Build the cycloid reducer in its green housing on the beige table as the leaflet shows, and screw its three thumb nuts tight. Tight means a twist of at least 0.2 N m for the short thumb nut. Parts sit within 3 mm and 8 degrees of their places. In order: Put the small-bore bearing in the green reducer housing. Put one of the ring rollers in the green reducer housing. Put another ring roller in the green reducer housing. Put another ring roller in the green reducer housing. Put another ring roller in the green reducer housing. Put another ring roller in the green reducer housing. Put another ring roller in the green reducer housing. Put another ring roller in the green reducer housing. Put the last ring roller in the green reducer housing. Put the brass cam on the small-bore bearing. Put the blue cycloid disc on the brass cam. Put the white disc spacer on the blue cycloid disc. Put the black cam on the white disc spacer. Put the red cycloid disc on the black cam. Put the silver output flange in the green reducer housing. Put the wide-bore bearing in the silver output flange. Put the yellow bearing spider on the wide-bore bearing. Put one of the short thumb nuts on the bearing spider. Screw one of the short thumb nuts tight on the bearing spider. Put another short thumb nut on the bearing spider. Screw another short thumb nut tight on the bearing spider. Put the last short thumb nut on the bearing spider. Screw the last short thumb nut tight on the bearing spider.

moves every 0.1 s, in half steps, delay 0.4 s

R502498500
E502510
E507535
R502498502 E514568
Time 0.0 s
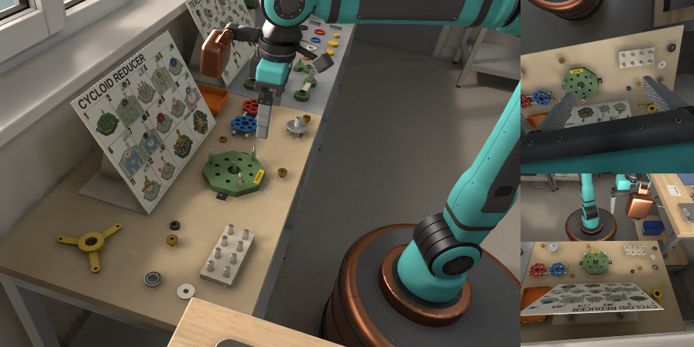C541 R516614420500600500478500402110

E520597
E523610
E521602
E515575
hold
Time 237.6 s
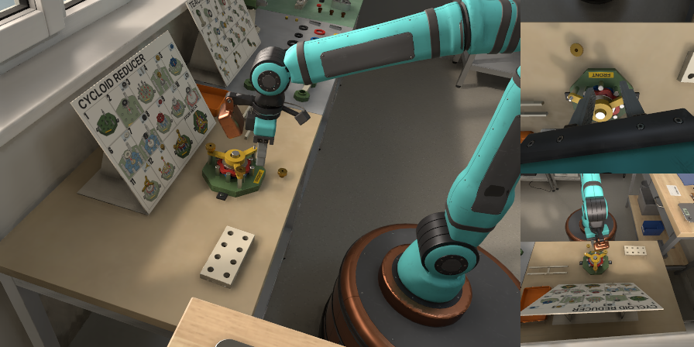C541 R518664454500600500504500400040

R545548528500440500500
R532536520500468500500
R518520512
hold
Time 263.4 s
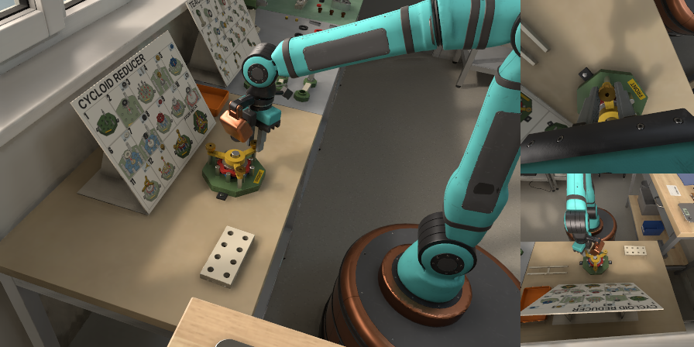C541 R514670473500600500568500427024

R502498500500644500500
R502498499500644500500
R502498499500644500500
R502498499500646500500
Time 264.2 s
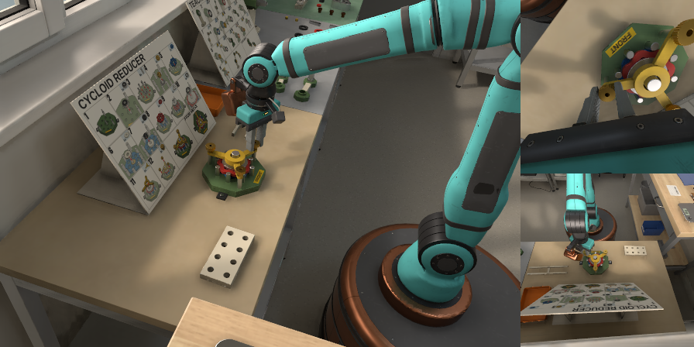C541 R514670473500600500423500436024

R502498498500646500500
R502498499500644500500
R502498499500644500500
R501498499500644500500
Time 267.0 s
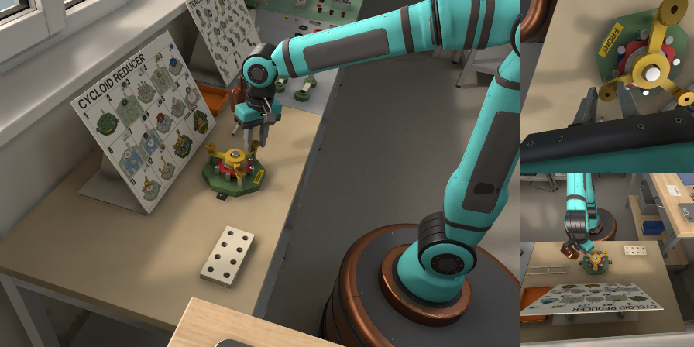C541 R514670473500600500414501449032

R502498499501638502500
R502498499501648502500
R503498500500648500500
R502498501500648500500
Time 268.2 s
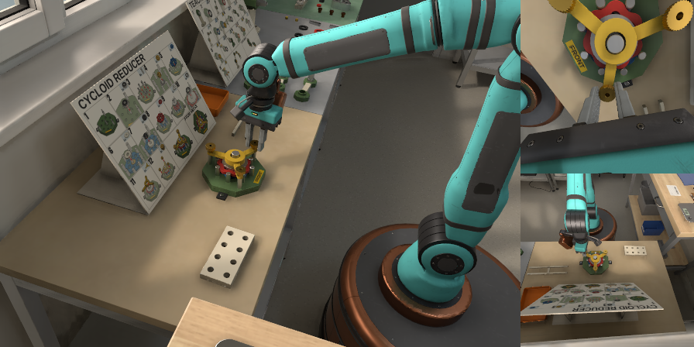C541 R514671473500600500410500543024

hold
R502498500500522500500
hold
hold
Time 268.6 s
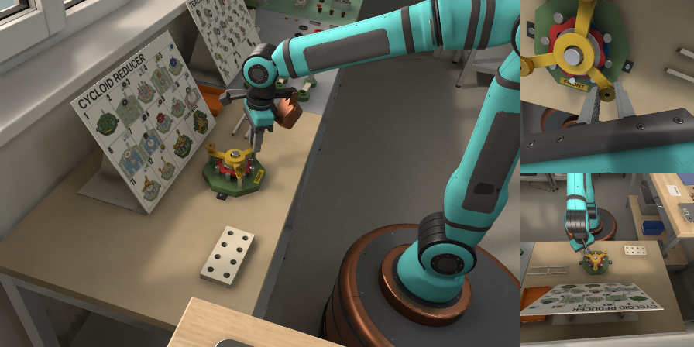C541 R514671473500600500480500598024

hold
R502498500500500500510
R502498500500500500508
hold
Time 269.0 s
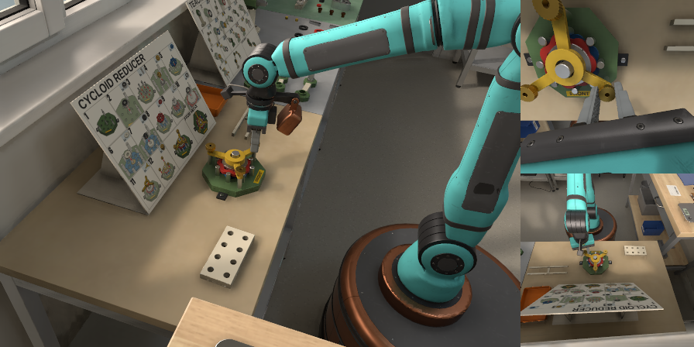C541 R514671473500600500505500600024

hold
R502498500500476500500
R502498500500432500500
R502498498500390500500
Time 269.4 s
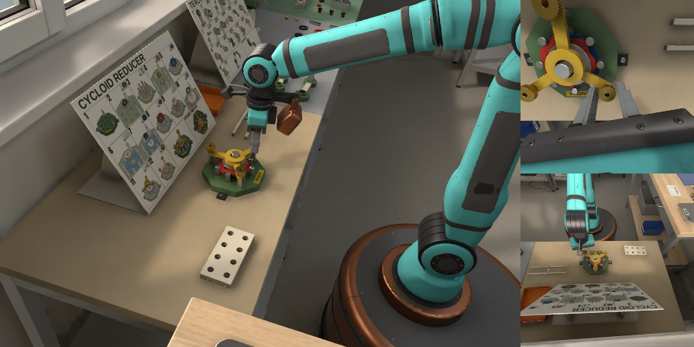C541 R514671473500600500505500600032

R502498498500364500500
R500498498500354500500
R500498500500352500500
R500498500500352500500
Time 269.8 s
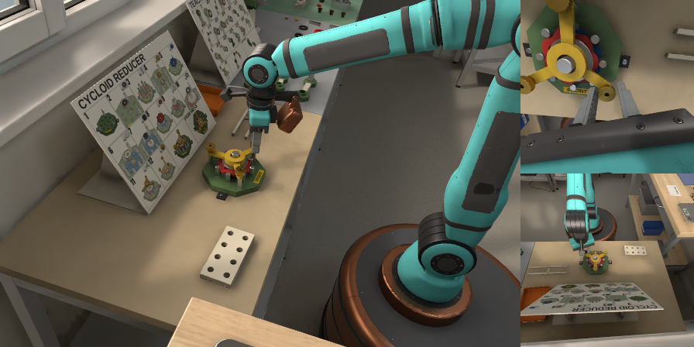C541 R514671473500600500486500599032

R503496500500352500500
R502496499500350500500
R502496499500350500500
R502498500500352500500
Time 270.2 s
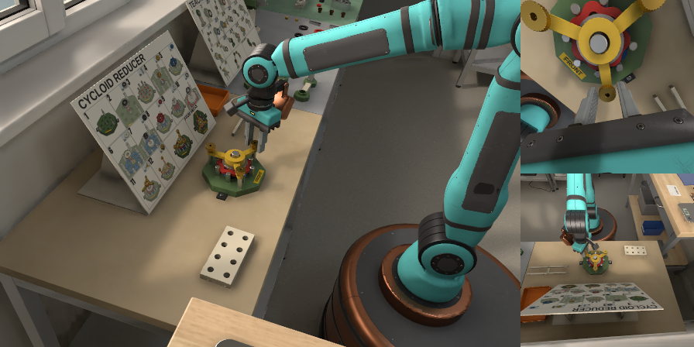C541 R514671473500600500419500559032

R502498500500352500500
R503498499500352500500
R501498498500352500500
R501498499500352500500
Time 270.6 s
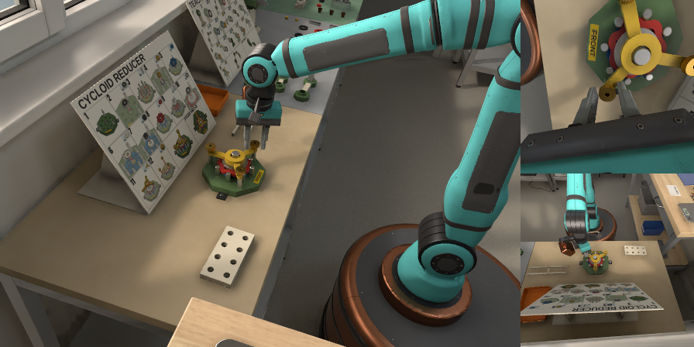C541 R514671473500600500401500489032

R502498499498352501500
R503498501498376501468
R502498502498420500500
hold
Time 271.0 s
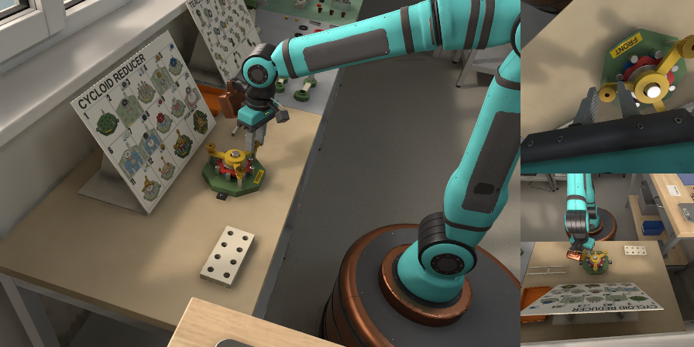C541 R514671473501600501450501414032

R502498500500488500500
hold
hold
R500502500500516500500
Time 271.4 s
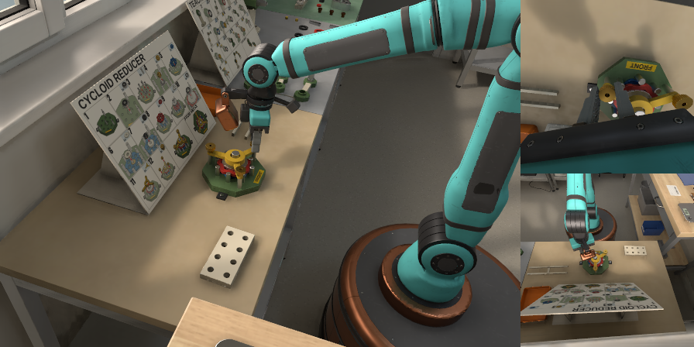C541 R514671473500600500511500401024

R500506500500532500500
R500506500500544500500
R502506500500548500500
R502506500500550500500
R502506500500550500500
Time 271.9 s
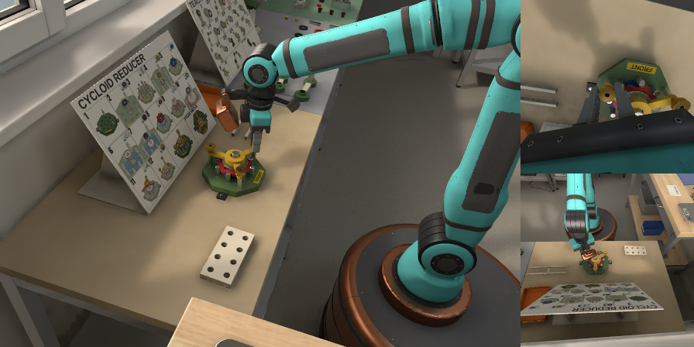C541 R514671473500600500512500401024

R502504500500552500500
R502504500500552500500
R502504499500552500500
R502502499503552501500
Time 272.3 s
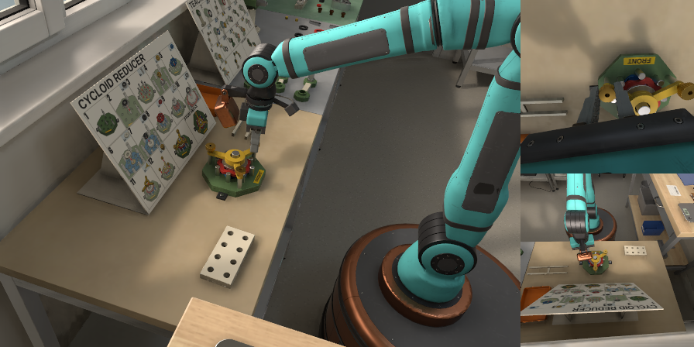C541 R514671473500600500488500401024

R502502499503550501500
R502502499500550500500
R502502499500550500500
R502500499500552500500
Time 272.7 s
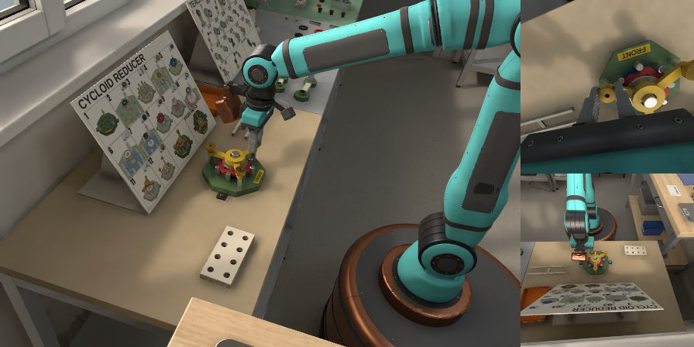C541 R514671473500600500461500408025

R503500500500552500500
R501500501500552500500
R501500501500550500500
R502500501500550500500
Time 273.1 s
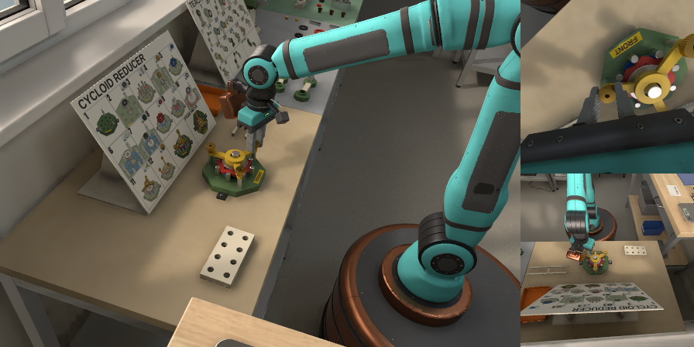C541 R514671473500600500437500422024

R503500500500550500500
R502500501500552500500
R502500501501552498500
R502500501501552498500
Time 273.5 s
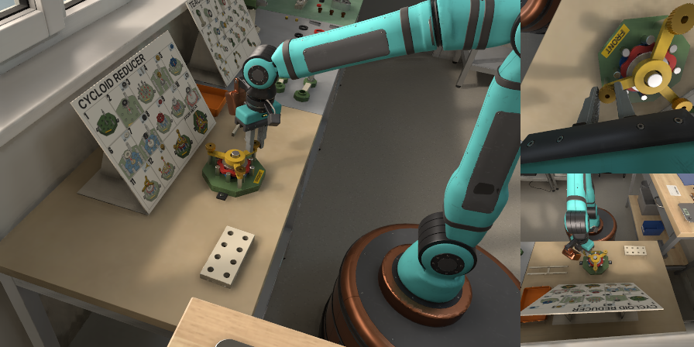C541 R514671473500600500418500443024

R502500501502550501500
R502500501502550501500
R502500500502550500500
R502500500500552500500
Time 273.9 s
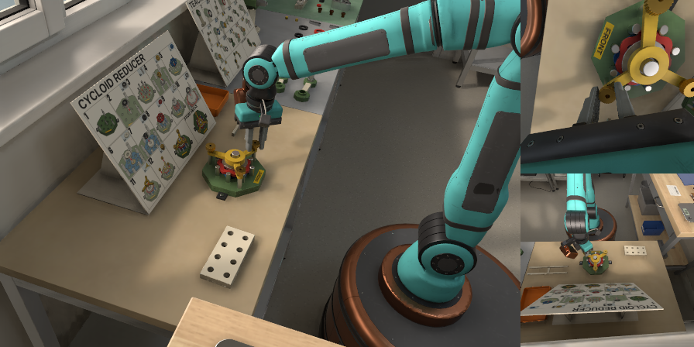C541 R514671473500600500406500467024

R502496502500552500500
R502492502500552500500
R502492502500550500500
R502492500500546500500
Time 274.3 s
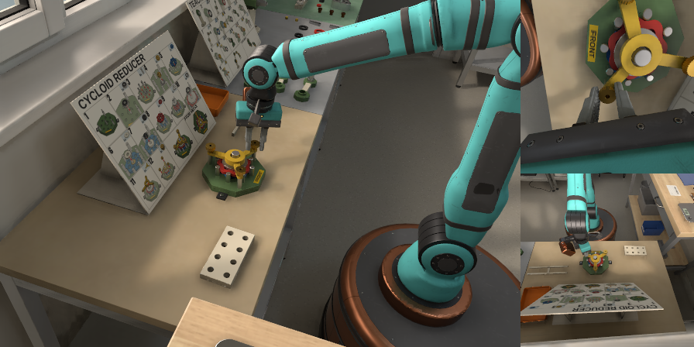C541 R514671473500600500400500490024

R502492500500534500500
hold
hold
hold
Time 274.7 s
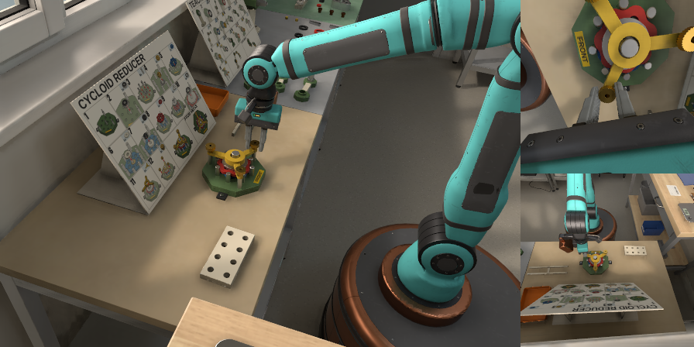C541 R514671473500600500402500522024

R502494499500502500500
hold
hold
R502494499500534500500
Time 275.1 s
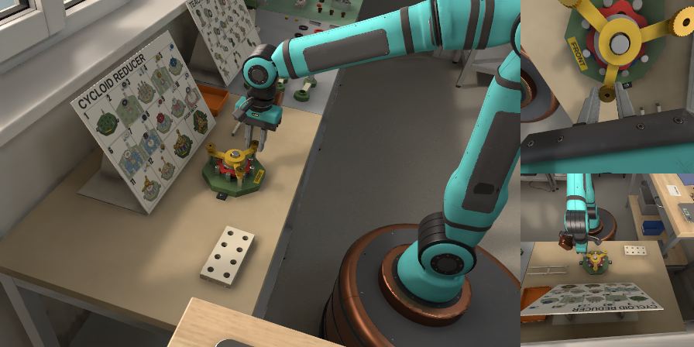C541 R514671473500600500406500535024

R502494499500568500500
R502494499500596500500
R502494499500598500500
R502498499500486500500
R501498499500454500500
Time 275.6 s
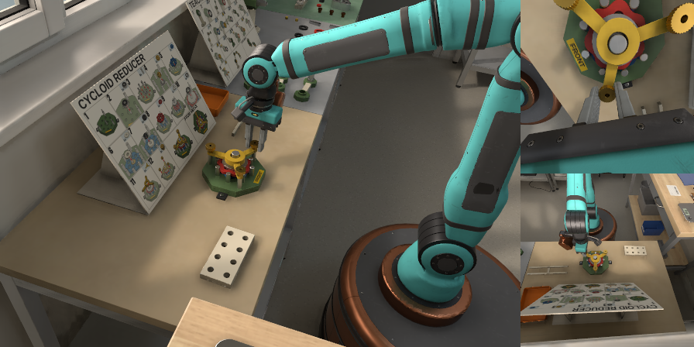C541 R514671473500600500410500543024

hold
hold
hold
R502500499500498500510
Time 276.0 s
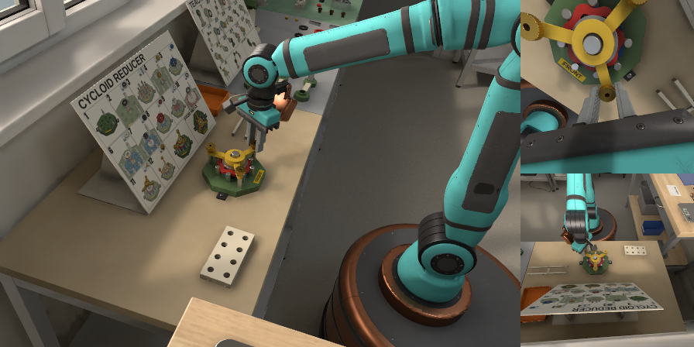C541 R514671473500600500429500571025

R502500499500492500508
R502498499500454500500
R501496502500412500500
R503496501500376500500
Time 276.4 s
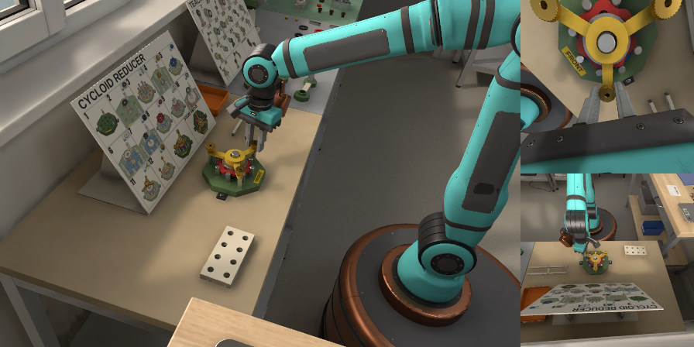C541 R514671473500600500417500556024

R502498499500362500500
R502498500500358502500
R500498500500356502500
R502498500500356502500
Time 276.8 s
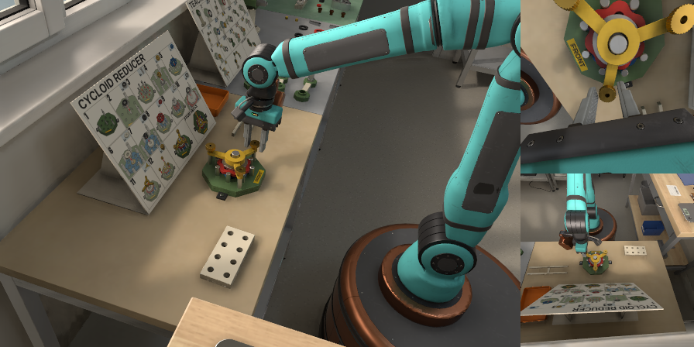C541 R514671473500600500405500530032

R503498499500356500500
R501498498500356500500
R501498499500356500500
R500498500500356500500
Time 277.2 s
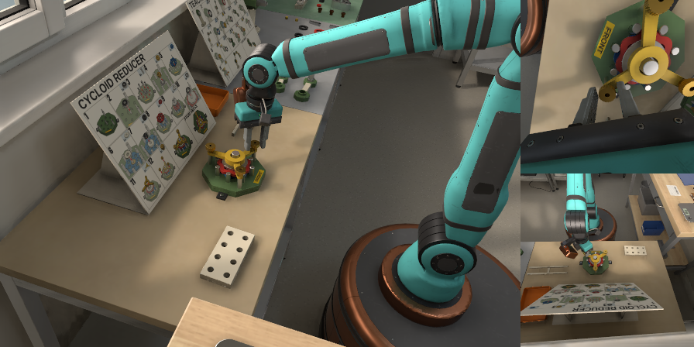C541 R514671473500600500412500453032

R502498499500356500500
R502496500500356500500
R502496500500356500500
R502498500500356500500
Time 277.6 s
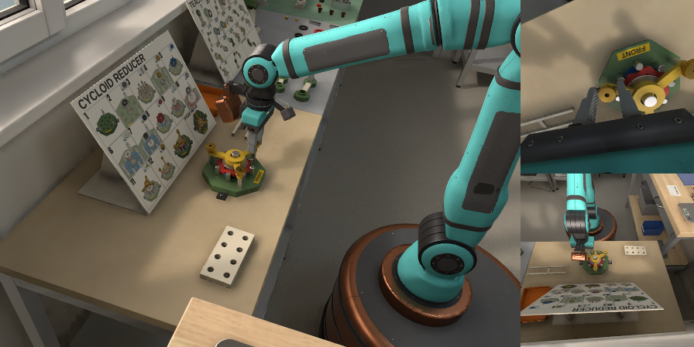C541 R514671473500600500473500404032

R502498501500356500500
R501498498500356500500
R501498499500364500468
R502498499500402500500
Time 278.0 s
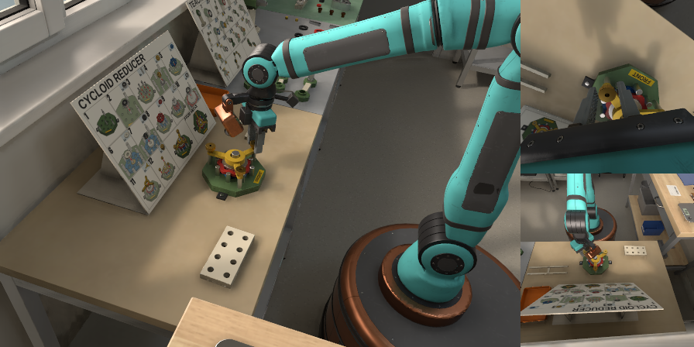C541 R514671473500600500551500414032

R502498499500444500500
hold
R502498500500500500500
R502498500500542500500
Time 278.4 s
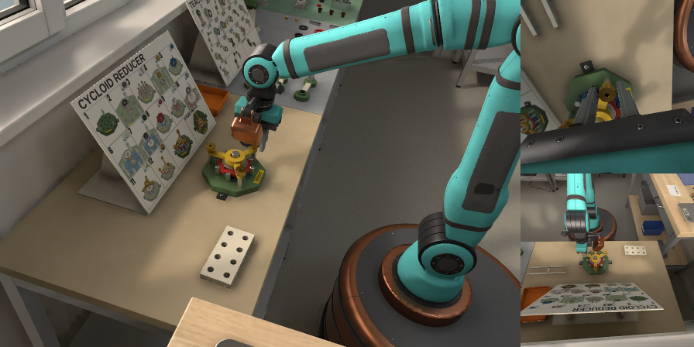C541 R514671473500600500594500467031

R502498500500588500500
R502498500500624500500
R502498499498640501500
R502498499498642501500
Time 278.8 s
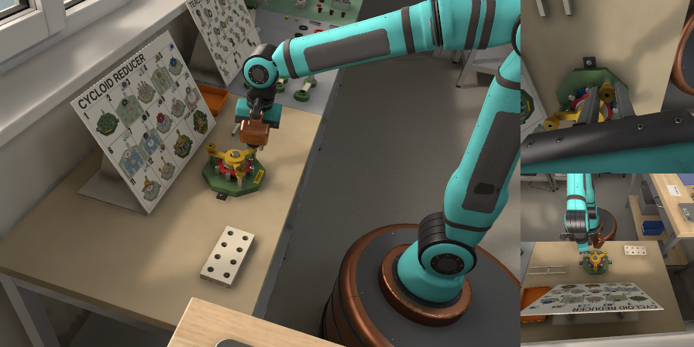C541 R514671473500600500599500489024

R502498499501644502500
R500498500502624501500
R500498500500582500500
hold
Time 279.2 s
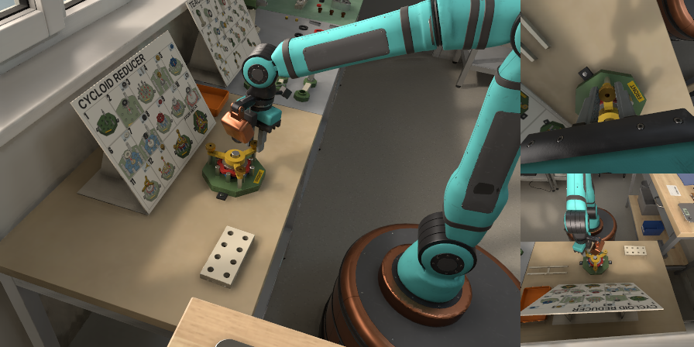C541 R514671473500600500572500431025

R502498500500514500500
hold
hold
R502502500500516500500
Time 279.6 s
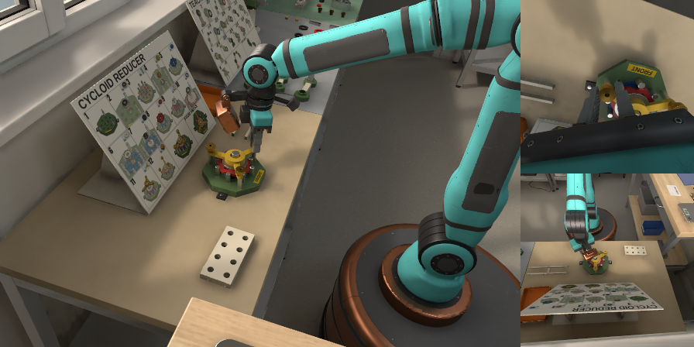C541 R514671473500600500518500402024

R502506500500532500500
R502506500500546500500
R502506500500550500500
R502504500502550500500
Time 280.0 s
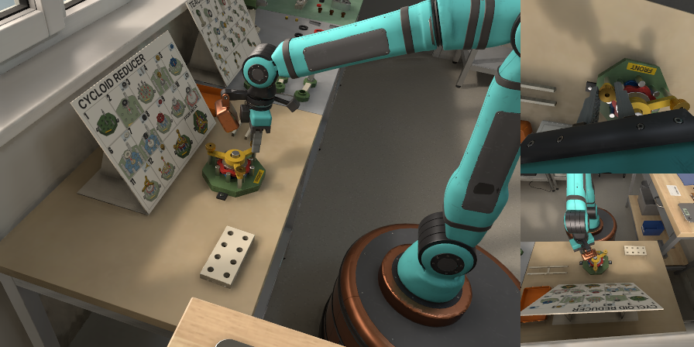C541 R514671473500600500515500401024

R502504500502550500500
R502502500500550500500
R502502500500550500500
R500502500500550500500
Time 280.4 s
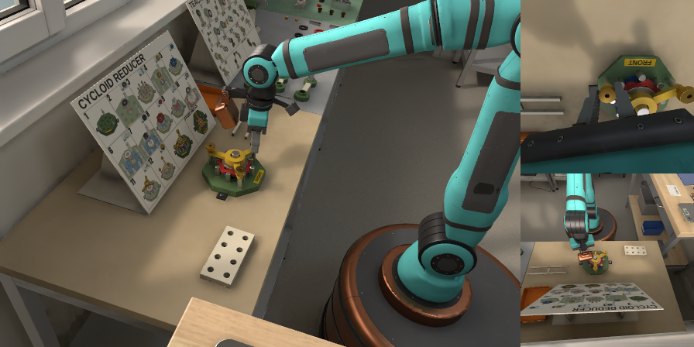C541 R514671473500600500492500400024

R500502500500552500500
R500502500500552500500
R500502500500552500500
R500502500502550499500
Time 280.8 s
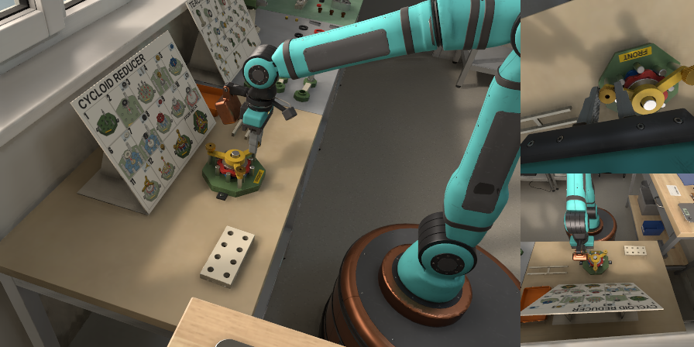C541 R514671473500600500466500406024

R501502502502550499500
R501502502502550499500
R501502501501552501500
R501502501501552501500
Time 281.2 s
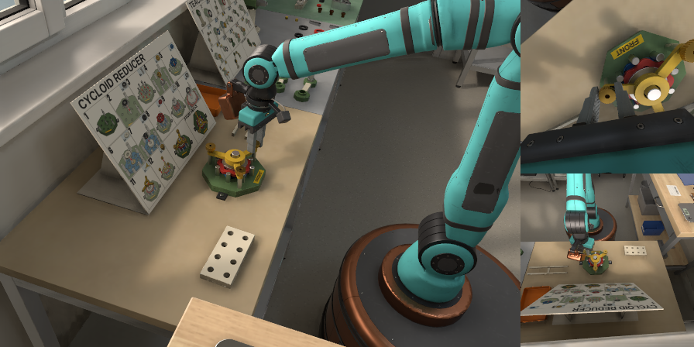C541 R514671473500600499444499417024

R502502501500552500500
R500502500500550500500
R501502503500550500500
R502502501500550500500
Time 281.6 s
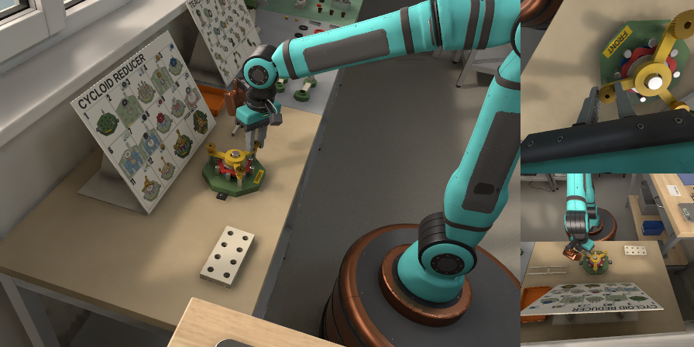C541 R514671473500600500421500438025

R502502501501552498500
R502502501501552498500
R502502501501552498500
R502502500500550500500
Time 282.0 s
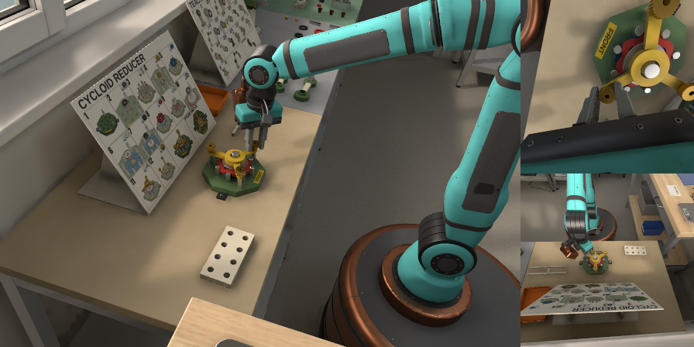C541 R514671473499600500408499462024

R502502502500550500500
R502498502502550500500
R502494502502552500500
R502494502500552500500
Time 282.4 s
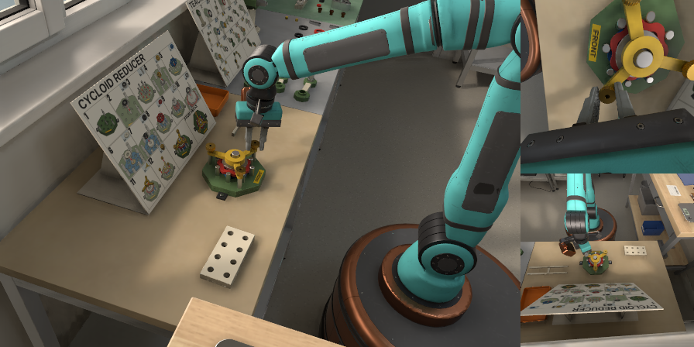C541 R514671472500600500401500489024

R502494500500548500500
R502494500500534500500
hold
R502494499500508500500
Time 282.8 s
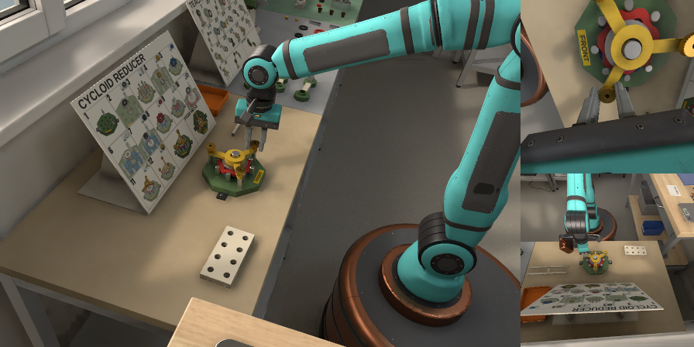C541 R514671473500600500401500517025

hold
hold
hold
hold
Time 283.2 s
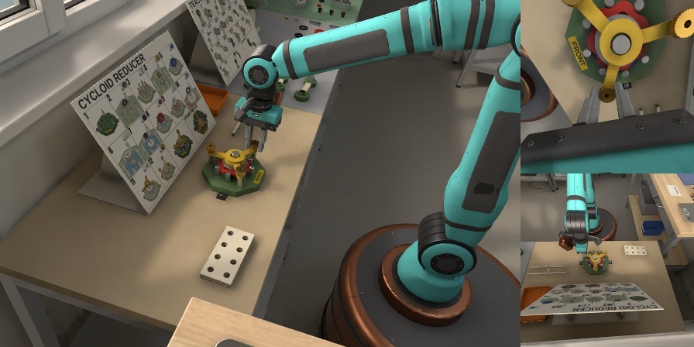C541 R514671473500600500406500534024

hold
R502492499
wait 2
R502490499500500500512
hold
R502492499
hold
R502488499500500500514
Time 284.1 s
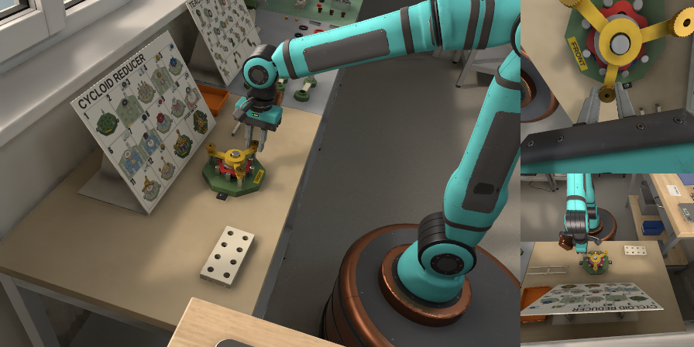C541 R514671473500600500406500535024

R507466497
R517436494
R529408491
R537394490
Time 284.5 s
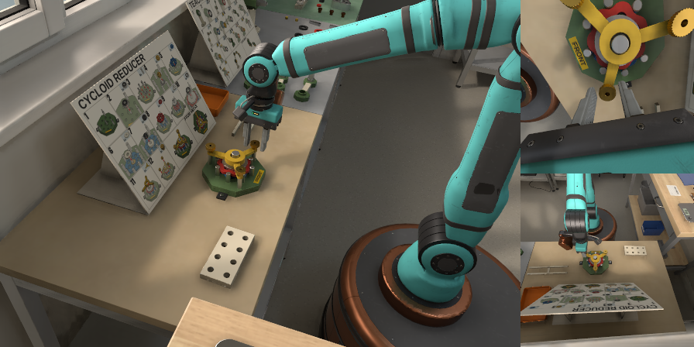C541 R514670473500600500406500535046

R543392488
R539404490
R534422489
R525444493
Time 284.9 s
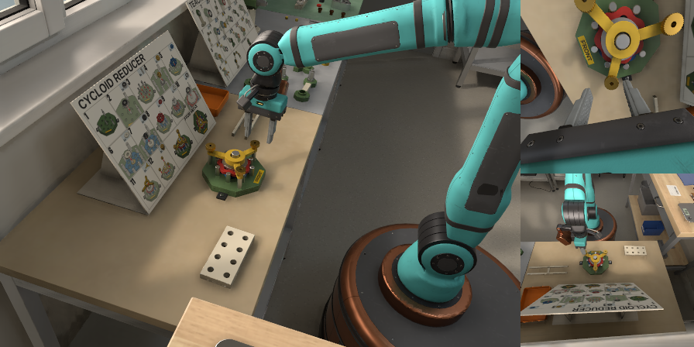C541 R516660472500600500406500535050

hold
hold
hold
hold
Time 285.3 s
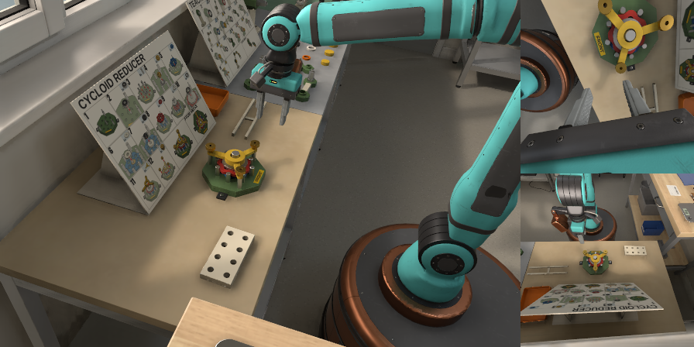C541 R522645470499600500406499535050

hold
hold
R502500499
hold
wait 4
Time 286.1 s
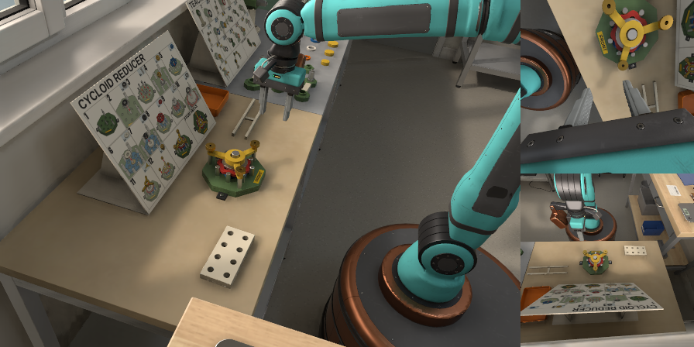C541 R523643470500600500406500535050

hold
hold
hold
hold
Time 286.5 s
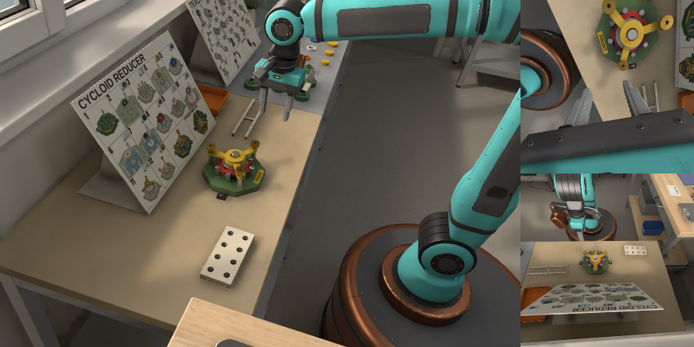C541 R523643470500600500406500535050

hold
hold
hold
hold
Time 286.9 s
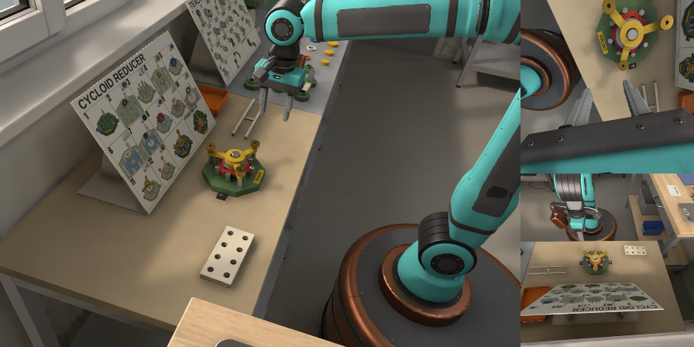C541 R523643470500600500406500535050

done
